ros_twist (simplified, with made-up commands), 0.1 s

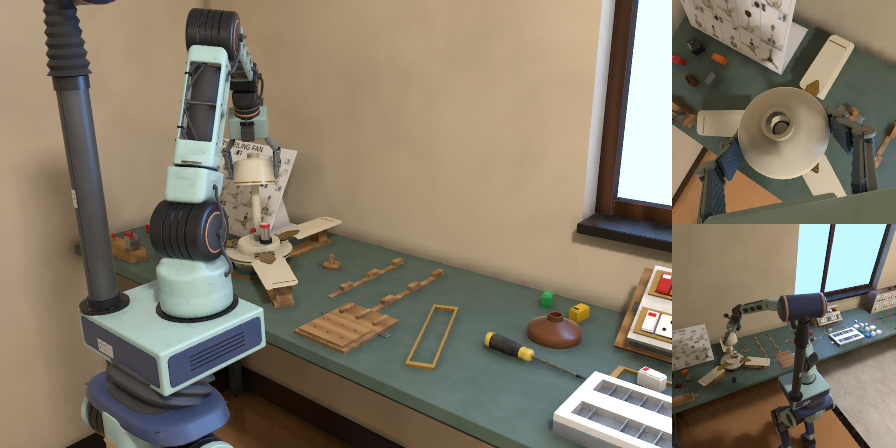R 500 375 274, 28 28 -92, 71 -71 0, 104. Base. Camera -609 -947 689, 70 65 -31, 67 -74 -3

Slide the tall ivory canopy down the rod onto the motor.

twist: {linear: {x: -0.005, y: -0.012, z: -0.014}, angular: {x: 0.00, y: 0.00, z: 0.00}}
gripper: {position: 0.100}
cmd_vel: {linear: {x: 0.000, y: 0.000}, angular: {z: 0.00}}
